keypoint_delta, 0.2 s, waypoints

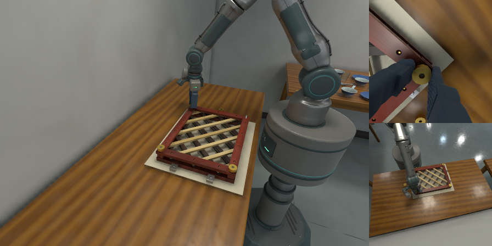R 49 499 930, -1 100 9, -10 -9 99, 26. Base. Camera 576, 1 56 83, 100 -2 0

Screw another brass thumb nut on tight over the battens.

R499499503501502484499499514 B500500500
